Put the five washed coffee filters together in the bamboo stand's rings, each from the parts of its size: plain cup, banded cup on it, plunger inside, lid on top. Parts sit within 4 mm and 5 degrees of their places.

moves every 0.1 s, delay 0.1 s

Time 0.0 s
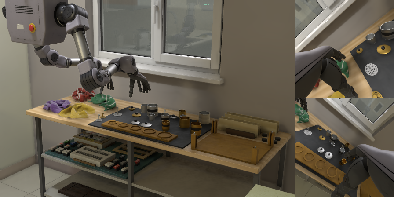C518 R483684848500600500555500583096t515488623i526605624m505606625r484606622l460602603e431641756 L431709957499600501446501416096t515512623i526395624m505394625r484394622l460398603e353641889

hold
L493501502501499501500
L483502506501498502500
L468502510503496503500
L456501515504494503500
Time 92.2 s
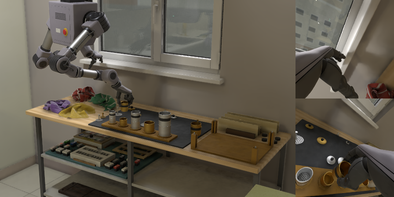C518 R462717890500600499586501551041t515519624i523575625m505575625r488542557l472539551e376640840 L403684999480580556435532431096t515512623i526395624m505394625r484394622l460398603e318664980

R498524500501501500500
R499513500
hold
hold
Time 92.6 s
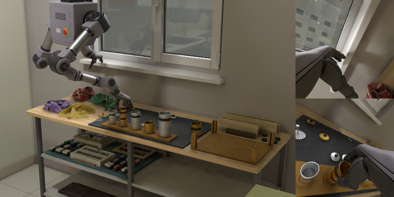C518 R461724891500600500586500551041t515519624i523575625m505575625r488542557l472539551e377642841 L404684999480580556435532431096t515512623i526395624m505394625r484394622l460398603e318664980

R501502500
R501505500
R501508500
R500509500
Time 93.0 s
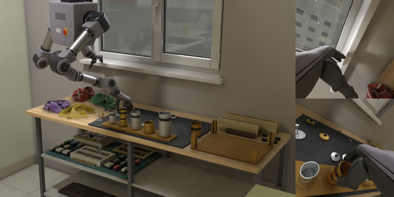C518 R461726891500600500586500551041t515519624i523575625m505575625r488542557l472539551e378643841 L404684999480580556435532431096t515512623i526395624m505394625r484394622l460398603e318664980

R500508500
R500506500
R500504500
hold
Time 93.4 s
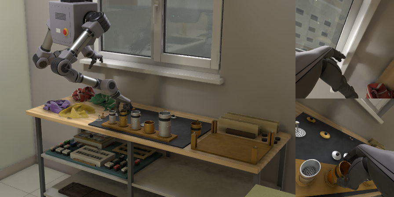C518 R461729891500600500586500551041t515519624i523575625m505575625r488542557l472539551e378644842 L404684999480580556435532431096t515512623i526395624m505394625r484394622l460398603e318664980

R500500500
hold
Rt502517496i499490498m500492498r500501499l500501500
Rt500506499i500497499m500497499r500501500
Rt500499500i500501500m500501500r500499500l500499500
Rr500499501l500499500
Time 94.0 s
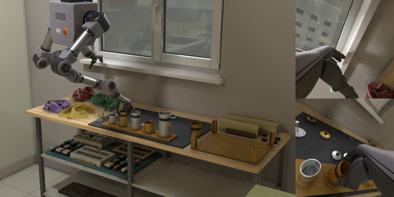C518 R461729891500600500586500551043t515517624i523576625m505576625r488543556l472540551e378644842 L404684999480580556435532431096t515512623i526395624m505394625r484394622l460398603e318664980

Ri500501500m500501500
Rt500499500i500501500m500501500
Rt500498500i500503500m500503500
Rt500493500i501506500m500507500r500499502l500499502
Rt500491500i501509500m500509500r500499505l500499505
Rt500489500i501510500m500511500r500498506l500500506
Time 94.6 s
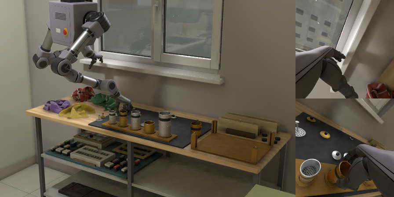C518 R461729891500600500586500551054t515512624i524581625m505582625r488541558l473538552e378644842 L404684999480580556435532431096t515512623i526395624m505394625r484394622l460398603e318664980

Rt500490500i501510500m500510500r500499506l500499505
Rm500506500l500499503
Ri500503500r500500503l500499502
hold
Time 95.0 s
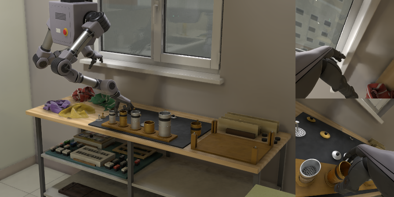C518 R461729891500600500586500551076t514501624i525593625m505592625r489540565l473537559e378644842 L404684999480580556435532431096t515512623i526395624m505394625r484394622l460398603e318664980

R500498500
R500489500
R501477499500501500500
R509466498499503500500
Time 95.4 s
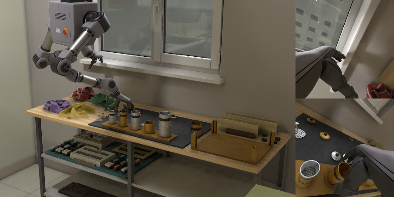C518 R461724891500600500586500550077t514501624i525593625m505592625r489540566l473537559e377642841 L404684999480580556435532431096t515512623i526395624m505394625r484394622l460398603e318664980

R519462495499504500500
R536471492500504500500
R548484488500504500500
R556495487500504500500
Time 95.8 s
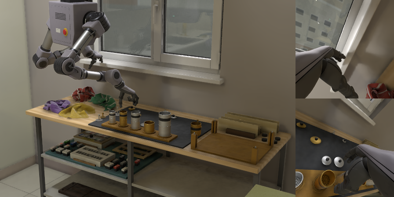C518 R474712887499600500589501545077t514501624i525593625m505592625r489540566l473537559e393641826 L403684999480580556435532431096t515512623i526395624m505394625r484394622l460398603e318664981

R557501488500505499500
R557504487500505499500
R557504487500505500500
R557504487499505500500
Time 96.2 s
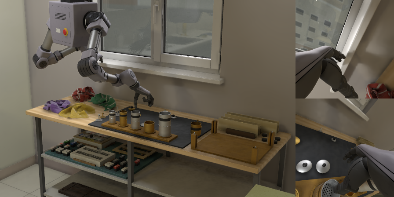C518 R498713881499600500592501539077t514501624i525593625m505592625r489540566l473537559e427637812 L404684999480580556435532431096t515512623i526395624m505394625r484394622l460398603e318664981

R557504487499505499500
R555504488500504499500
R555504487500504499500
R556504487500505499500
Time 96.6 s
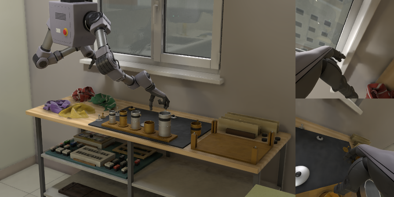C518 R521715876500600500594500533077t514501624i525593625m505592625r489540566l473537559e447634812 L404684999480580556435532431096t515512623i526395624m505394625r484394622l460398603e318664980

R556504487499505500500
R556504487499505500500
R557504487500504499500
R555505488500504499500
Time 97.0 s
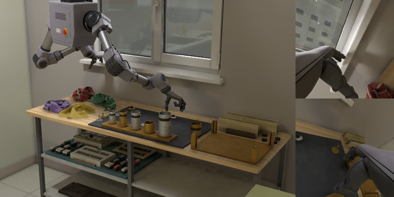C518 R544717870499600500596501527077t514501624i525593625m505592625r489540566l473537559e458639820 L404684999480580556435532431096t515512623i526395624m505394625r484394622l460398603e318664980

R556506488499505499500
R552509489499505499500
R548515489499504499500
R533519492500503500500
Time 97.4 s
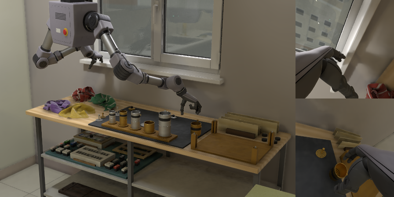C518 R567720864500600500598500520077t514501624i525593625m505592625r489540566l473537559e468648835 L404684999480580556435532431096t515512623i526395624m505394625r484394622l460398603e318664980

R518521497500502500500
R506515499
hold
R500501500
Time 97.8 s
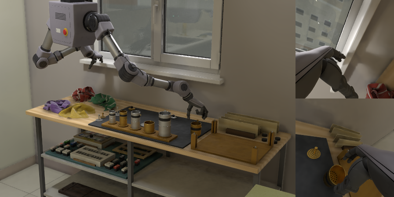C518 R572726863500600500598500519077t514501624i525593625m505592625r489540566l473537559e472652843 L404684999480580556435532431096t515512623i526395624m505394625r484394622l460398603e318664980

hold
hold
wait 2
R499500501
hold
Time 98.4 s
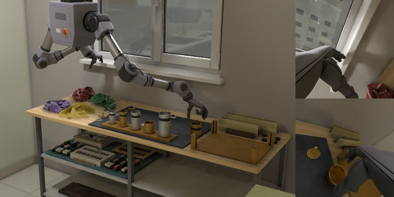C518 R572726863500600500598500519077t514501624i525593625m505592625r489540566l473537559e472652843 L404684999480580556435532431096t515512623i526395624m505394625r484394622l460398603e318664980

hold
hold
R500508499
R501516499500501500500
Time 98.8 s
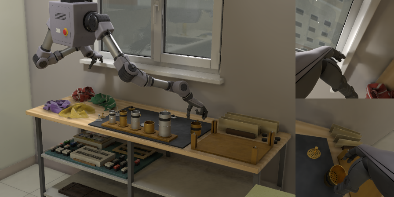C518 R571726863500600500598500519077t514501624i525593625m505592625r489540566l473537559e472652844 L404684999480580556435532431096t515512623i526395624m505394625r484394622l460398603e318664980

R501522500
R501524500
R500521500
R500517500
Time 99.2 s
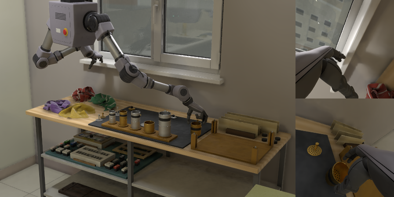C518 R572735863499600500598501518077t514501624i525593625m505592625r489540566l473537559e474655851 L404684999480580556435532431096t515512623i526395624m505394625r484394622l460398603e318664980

R500509500
hold
hold
hold
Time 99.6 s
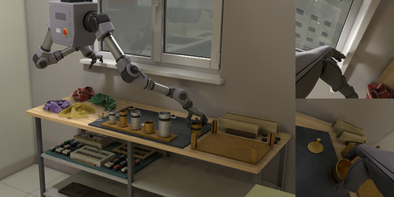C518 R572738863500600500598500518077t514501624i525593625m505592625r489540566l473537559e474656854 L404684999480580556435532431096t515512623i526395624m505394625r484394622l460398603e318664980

Rt501502500i500498500m500498500
Rt501506500i499494500m500494500
Rt500509500i499491500m500491500
Rt500511500i499490500m500490500
Rt500503500i500499500m500499500
Rt501510500i500496500m500497500r500500498l500501499
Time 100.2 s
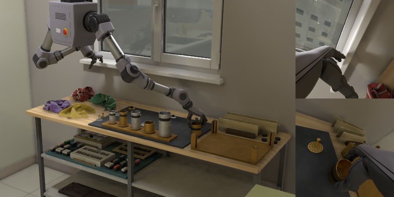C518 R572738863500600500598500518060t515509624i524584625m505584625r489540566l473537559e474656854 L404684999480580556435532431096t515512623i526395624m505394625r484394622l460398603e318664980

Rt501519499i499492500m500493499r500500497l500500498
Rt501523497i499488499m500489498r500500497l500500497
R500498500m500489498r500500497
R500489500500502500500t502523497i499486499m500487498r500500497l500500498
R500477500500505500500r500500497l500500498
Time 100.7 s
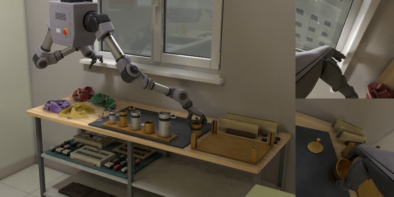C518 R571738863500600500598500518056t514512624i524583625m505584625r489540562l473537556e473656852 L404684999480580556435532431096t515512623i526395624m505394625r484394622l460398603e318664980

R500463500500511500500i499487499r500500497l500500498
R500455500500516500500t502523496r500501497l500501498
R501451500500519500500
R501450500500520500500t502524496r500501498l500501498
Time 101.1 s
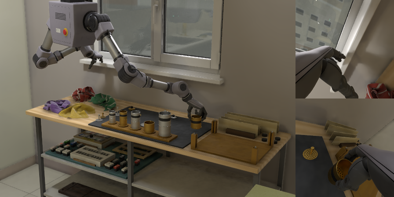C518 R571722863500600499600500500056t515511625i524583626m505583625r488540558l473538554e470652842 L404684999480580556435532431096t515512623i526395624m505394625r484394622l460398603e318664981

R500449500500520500500
R497451500500520500500
R486457500500520500500r500501499l500501499
R474464500500520501500
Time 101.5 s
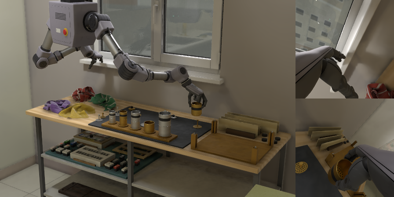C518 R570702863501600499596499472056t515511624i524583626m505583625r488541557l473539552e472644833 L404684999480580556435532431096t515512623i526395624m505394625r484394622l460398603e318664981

R462477499500520501500
R454486500500520501500
R451495500500520501500
R451499499501520501500
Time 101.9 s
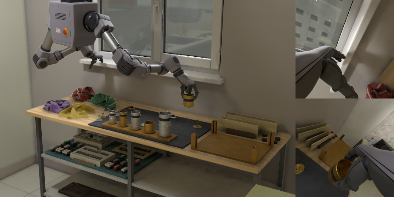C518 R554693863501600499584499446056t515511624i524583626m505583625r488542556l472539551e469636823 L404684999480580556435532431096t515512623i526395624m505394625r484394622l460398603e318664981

R450500499501520501500
R448500499500519502500
R446500500500512502500
R444500500500505501500
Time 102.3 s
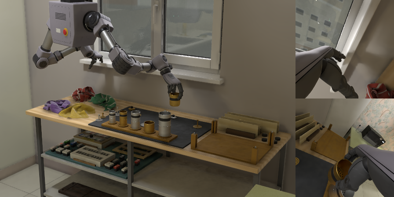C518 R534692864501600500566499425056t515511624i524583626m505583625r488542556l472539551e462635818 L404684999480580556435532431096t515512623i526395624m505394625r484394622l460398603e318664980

R442501498
R444506499
R452517500
R460527500
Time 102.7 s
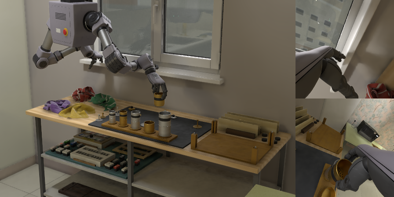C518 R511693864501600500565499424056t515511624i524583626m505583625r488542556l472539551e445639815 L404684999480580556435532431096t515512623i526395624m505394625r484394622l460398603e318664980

R474538501
R488546500
R496545500
R499534500
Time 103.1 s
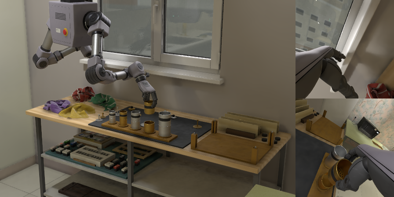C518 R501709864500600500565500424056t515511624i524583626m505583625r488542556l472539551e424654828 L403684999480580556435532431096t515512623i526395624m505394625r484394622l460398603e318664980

R500521500
hold
hold
hold
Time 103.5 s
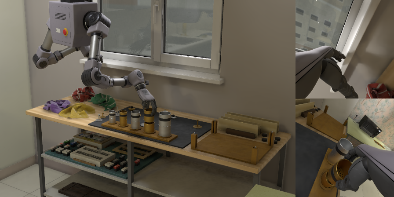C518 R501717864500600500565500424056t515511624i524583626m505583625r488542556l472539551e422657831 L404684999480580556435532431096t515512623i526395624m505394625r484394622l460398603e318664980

hold
hold
R501503500
R502506500t503524497r500501500l500501499
R501508501
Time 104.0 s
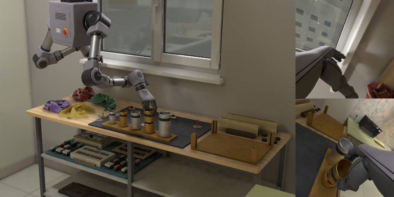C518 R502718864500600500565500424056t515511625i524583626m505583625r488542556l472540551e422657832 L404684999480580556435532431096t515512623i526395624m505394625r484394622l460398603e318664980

R500507500
R500507500
R500506500
R500504500
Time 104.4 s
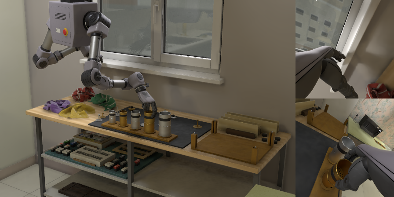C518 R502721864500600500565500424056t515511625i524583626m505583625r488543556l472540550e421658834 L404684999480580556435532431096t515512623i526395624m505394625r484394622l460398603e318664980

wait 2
R500500500
Rt502518497i499491499m500491498
Rt500506500i500497500m500497500
Rt500499500i500501500m500501500
hold
Ri500501500m500501500
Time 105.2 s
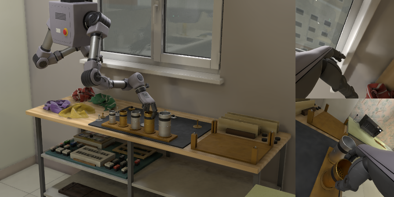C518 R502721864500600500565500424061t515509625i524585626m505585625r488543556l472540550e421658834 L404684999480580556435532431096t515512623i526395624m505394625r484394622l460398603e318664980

Rt500499500i500501500m500501500
Rt500497500i500503500m500503500
Rt500493500i501506500m500507500r500499503l500499503
Ri501506500r500499505l501498505
Rr500499505l501498506
R500499500t500499500m500501500r500499505l500499505
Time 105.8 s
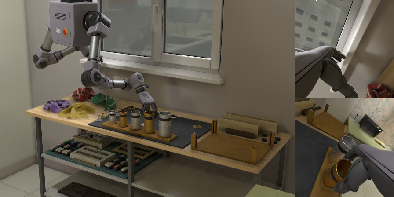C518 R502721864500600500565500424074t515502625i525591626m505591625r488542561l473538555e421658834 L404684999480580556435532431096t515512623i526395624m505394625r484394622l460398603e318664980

R500494500r500499504l500499504
R500486500r500499504
R500477500
R501471500
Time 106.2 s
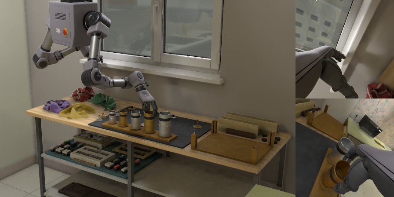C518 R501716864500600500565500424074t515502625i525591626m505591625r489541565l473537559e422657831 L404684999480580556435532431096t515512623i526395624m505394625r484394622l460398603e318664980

R501472500
R500478500
R499487500
hold
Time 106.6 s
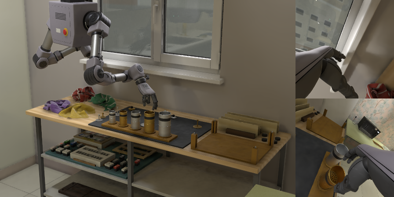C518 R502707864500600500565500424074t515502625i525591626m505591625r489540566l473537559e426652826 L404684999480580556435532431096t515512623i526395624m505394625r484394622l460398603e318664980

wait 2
Rm500499500
Rt500497500i500504500m500487497
Rt500491500i501509500m500465482
Rt500488499i501512499m500459463
